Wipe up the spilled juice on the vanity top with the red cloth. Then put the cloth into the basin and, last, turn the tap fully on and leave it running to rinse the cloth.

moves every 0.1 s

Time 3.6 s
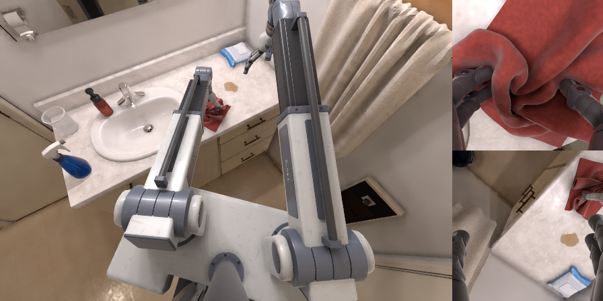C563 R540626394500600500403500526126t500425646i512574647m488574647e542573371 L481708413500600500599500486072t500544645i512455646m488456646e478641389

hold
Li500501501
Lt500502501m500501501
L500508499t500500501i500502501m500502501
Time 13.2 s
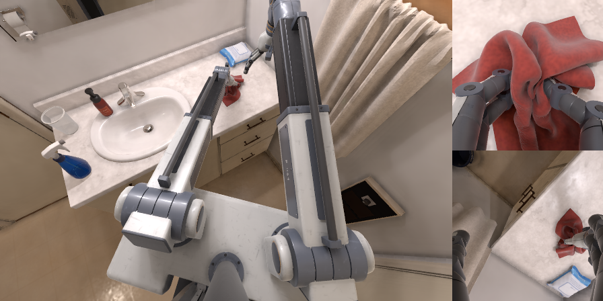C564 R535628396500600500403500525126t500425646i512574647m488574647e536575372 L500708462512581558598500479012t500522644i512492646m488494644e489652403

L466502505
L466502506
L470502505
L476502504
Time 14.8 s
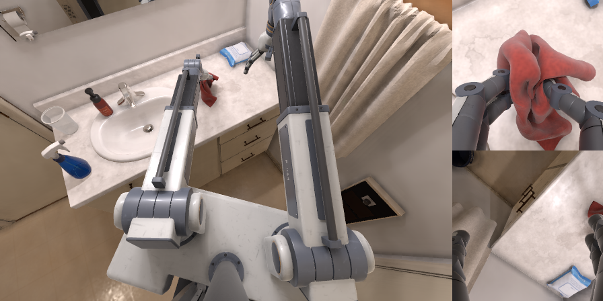C564 R535628396500600500403500525126t500425646i512574647m488574647e536575372 L466686448502579562600501495012t500521644i512492645m488493645e464634388

L465483468502490501500
L463489467502489501500t500475489
L462494466502489500500
L462498465502490500500
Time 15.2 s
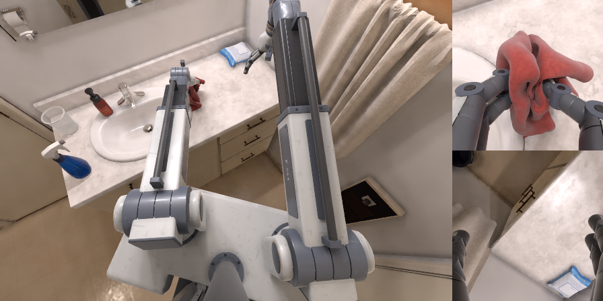C564 R535628396500600500403500525126t500425646i512574647m488574647e536575372 L449682434492577564599501511011t500521644i512492646m488492646e456630373

L462499465502490501500t500475489m500519490
L462498465502489501500i500520490
L462498465502489501500
L463498466502489500500
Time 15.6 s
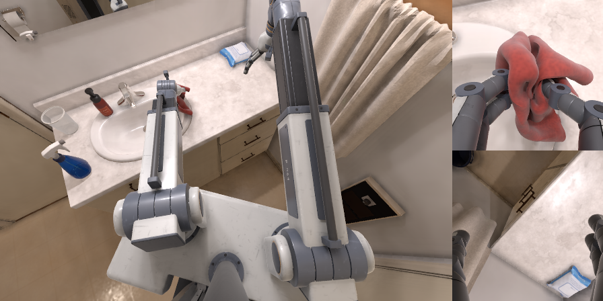C564 R535628396500600500403500525126t500425646i512574647m488574647e537575372 L432682419482575564597501525011t500520644i512492646m488492646e448631358

L463498467500489500500
L464498468497489500500
L466498470493488499500
L467497471489488498500
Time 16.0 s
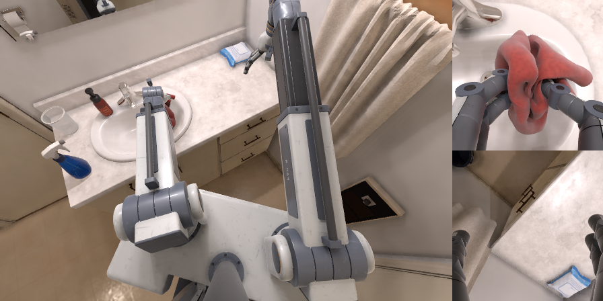C564 R535628396500600500403500525126t500425646i512574647m488574647e537575372 L416682406473579555591502541011t500519644i512491646m488492646e440629349

L466497471490488497500m500520489
L466497471492488498500t500476489
L473497476494491499500
L482498483496493499500
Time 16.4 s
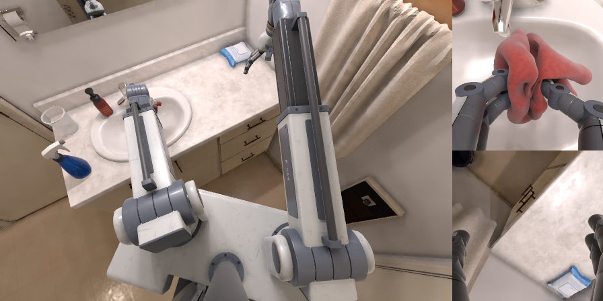C564 R535628396500600500403500525126t500425646i512574647m488574647e537575372 L403681395469585542585504553010t500519643i512491646m488492646e432625346

L491499491
L497499497499498500500
hold
hold
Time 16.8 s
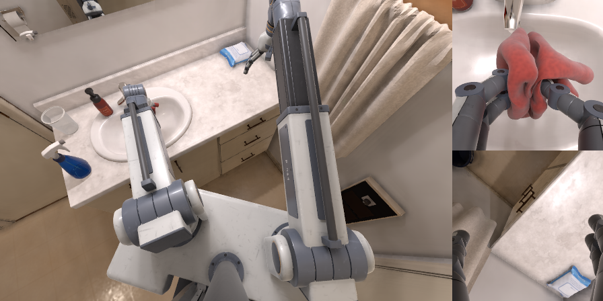C564 R535628396500600500403500525126t500425646i512574647m488574647e537575372 L402681394469586540584505555010t500519643i512491646m488492646e430625346

L501498499
hold
hold
hold
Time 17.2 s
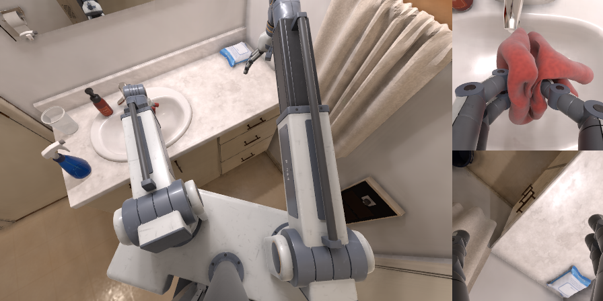C564 R535628396500600500403500525126t500425646i512574647m488574647e537575372 L402681394469586540584505555010t500519643i512491646m488492646e430625346

hold
hold
hold
hold
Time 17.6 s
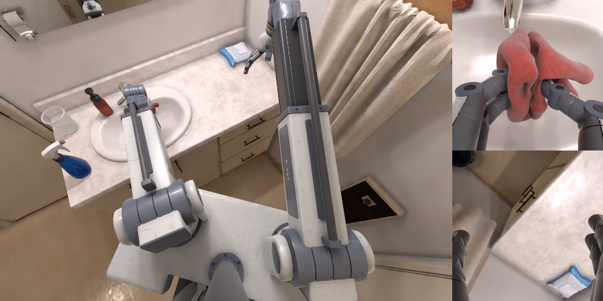C564 R535628396500600500403500525126t500425646i512574647m488574647e537575372 L402681394469586540584505555010t500519643i512491646m488492646e430625346

hold
hold
hold
hold
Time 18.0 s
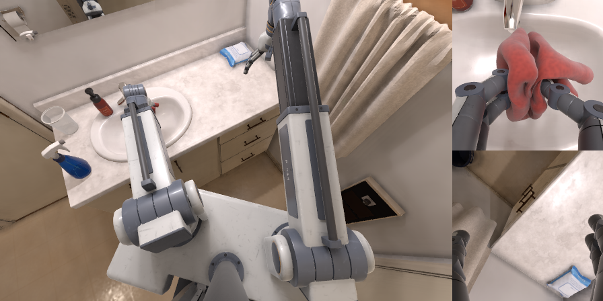C564 R535628396500600500403500525126t500425646i512574647m488574647e537575372 L402681394469586540584505555010t500519643i512491646m488492646e430625346

hold
hold
hold
hold
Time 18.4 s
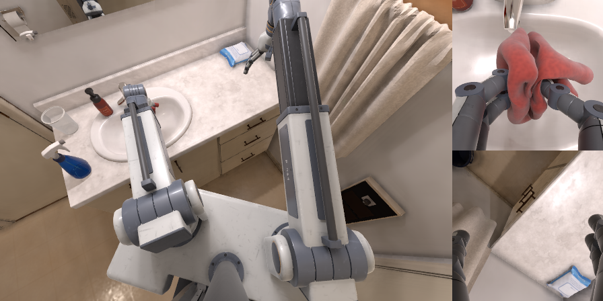C564 R535628396500600500403500525126t500425646i512574647m488574647e537575372 L402681394469586540584505555010t500519643i512491646m488492646e430625346

L495509499502499501500
L489521498505500502500
L483533497509501503500
L479541496513502505500i500521489
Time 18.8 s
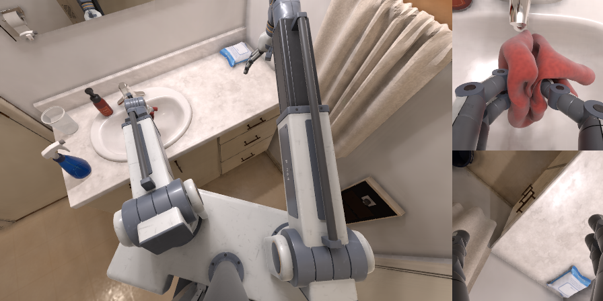C564 R535628396500600500403500525126t500425646i512574647m488574647e537575372 L396693393466580549584503554010t500519643i512491646m488492646e428634343

L478545498513503505500
L479544501512502505500
L481536508
L486526513503500501500
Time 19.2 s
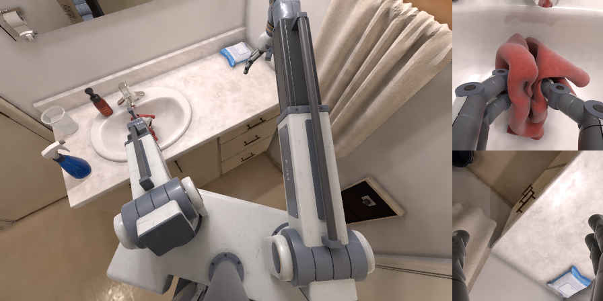C564 R535628396500600500403500525126t500425646i512574647m488574647e537575372 L387710396463571560586500552010t500519643i512491646m488492646e421654339

L491517512
L494510508
hold
L500500500
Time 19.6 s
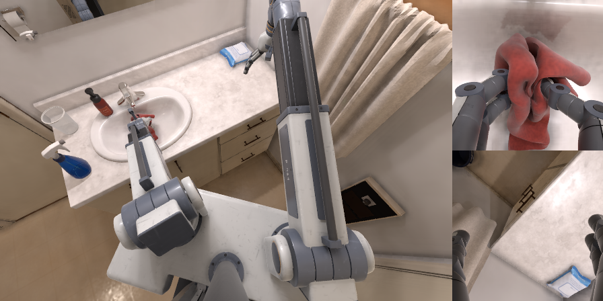C564 R535628396500600500403500525126t500425646i512574647m488574647e537575372 L385714399463571561586500552010t500519643i512491646m488492646e418659344

hold
hold
hold
hold
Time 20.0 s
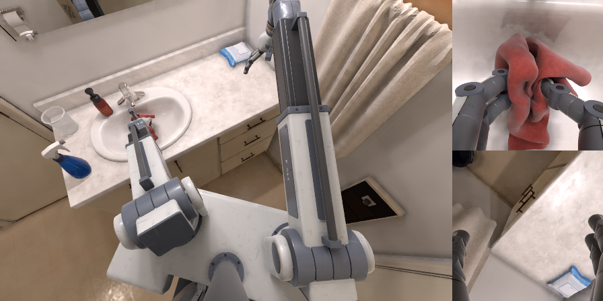C564 R535628396500600500403500525126t500425646i512574647m488574647e537575372 L385715399463571561586500552010t500519643i512491646m488492646e418659344

hold
hold
L501497499t500481492i500515492m500514493
L501496498t500498499i500495499m500494499
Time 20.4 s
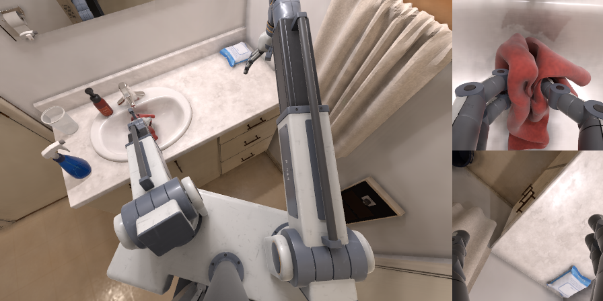C564 R535628396500600500403500525126t500425646i512574647m488574647e537575372 L385714399463571561586500552011t500519643i512491646m488491646e418659343

L501496497t500517502i500476501m500476501
L501496497t500523502i500470500m500470500
L502496497t500524501i500470499m500469499
L502496497t500514500i500483499m500482499
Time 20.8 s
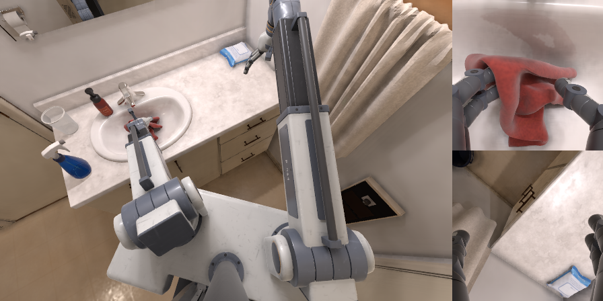C564 R535628396500600500403500525126t500425646i512574647m488574647e537575372 L386713398463571561586500552064t500542645i512461647m488461646e419658343

L502496497t500504500i500494500m500493500
L502493496t500499500m500500501
L506480489
L510467483499500500500i500501500m500502500
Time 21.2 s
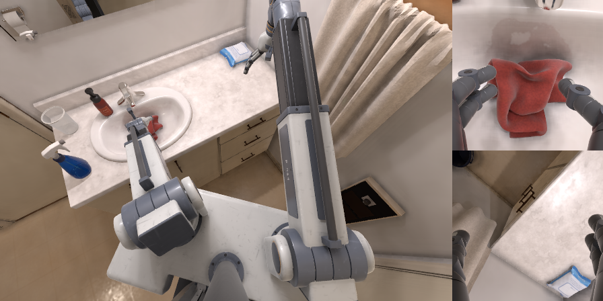C564 R535628396500600500403500525126t500425646i512574647m488574647e537575372 L388707395463571560586500552068t500543645i512458647m488458647e420654340

L510465483495500497500
L506469487491500494500
L501471490490502492500
L497470492491504491500
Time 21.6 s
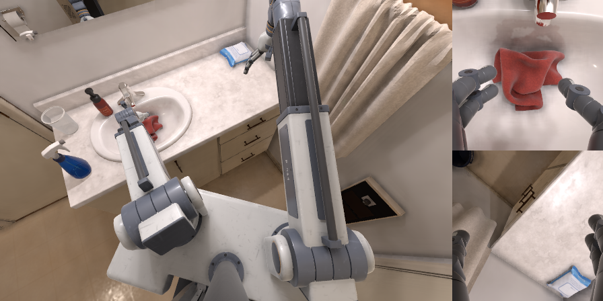C564 R535628396500600500403500525126t500425646i512574647m488574647e537575372 L390694390472581552587498550067t500543645i512459647m488459646e420639338

L491467493497507491500
L486464496505510493500
L482463498511509497500
L480464500513506501500
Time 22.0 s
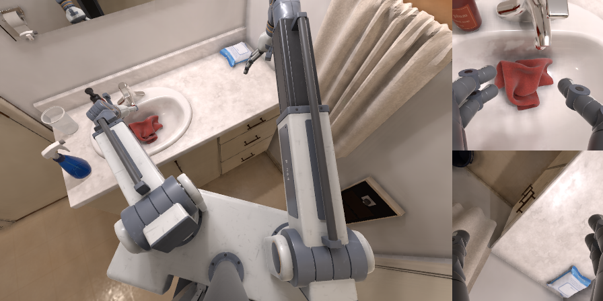C564 R535628396500600500403500525126t500425646i512574647m488574647e537575372 L383679389485578561592488538067t500543645i512459647m488459646e410628333

L483472501511503502500
L489481501507502501500
L495490500503501501500
L499496499
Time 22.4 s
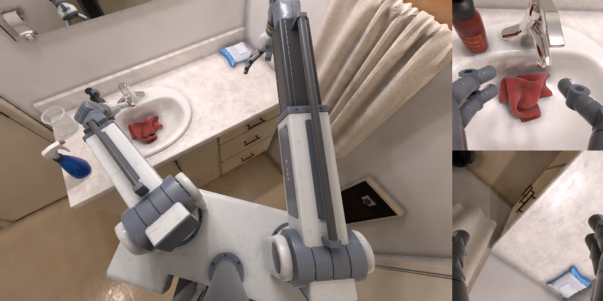C564 R535628396500600500403500525126t500425646i512574647m488574647e537575372 L379672389485572568593487535067t500543645i512459647m488459646e405624330

hold
hold
hold
hold
